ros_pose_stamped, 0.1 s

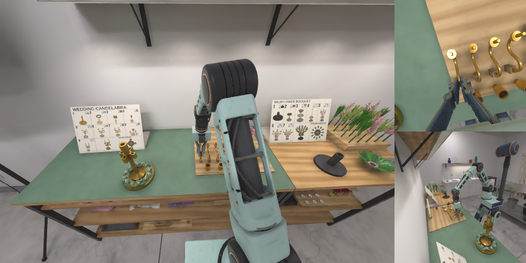R 523 87 70, -4 0 -100, 1 -100 0, 7. Base. Camera 6 131 676, 76 -3 -64, -4 -100 0
pose: {position: {x: 0.5226, y: 0.0875, z: 0.0705}, orientation: {x: -1.000, y: -0.005, z: 0.018, w: 0.001}}
gripper: {position: 0.0067}
base: {forward: 0.0000, left: 0.0000, turn_left: 0.000}

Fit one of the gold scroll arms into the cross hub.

pose: {position: {x: 0.5227, y: 0.0895, z: 0.0945}, orientation: {x: -1.000, y: -0.004, z: 0.018, w: 0.001}}
gripper: {position: 0.0005}
